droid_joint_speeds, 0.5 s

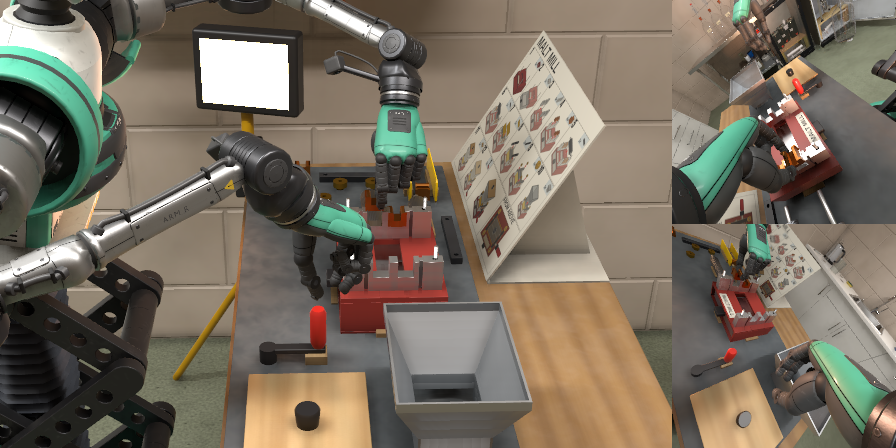R joints -26 82 43 132 88 -63 3, 415 -270 203, 0 0 -100, 82 57 0, 18, tips 15 31 124, 23 63 125, 6 64 125, -10 40 66, -21 39 60. L joints 103 41 -102 88 126 -61 -53, 503 70 140, -10 2 -99, 2 100 1, 9, tips 15 -29 124, 15 -62 125, 6 -45 62, -10 -42 56, -22 -41 51. Torso joints 215. Base. Camera 385 -1299 858, 3 87 -49, 100 -4 0

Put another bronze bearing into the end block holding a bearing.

[0.00, 0.00, 0.00, 0.00, 0.00, 0.00, 0.00, 0.81, 0.000, 0.000, 0.000, 0.000, 0.000, 0.000, 0.000, 0.000, 0.000, 0.000, 0.000, 0.000, 0.000, 0.000, 0.000, -0.02, 0.00, 0.00, 0.00, -0.01, 0.01, 0.00, 1.00, 0.000, 0.000, 0.000, 0.000, 0.000, 0.000, 0.000, 0.000, 0.000, 0.000, 0.000, 0.000, 0.000, 0.000, 0.000, 0.000, 0.000, 0.000, 0.000]
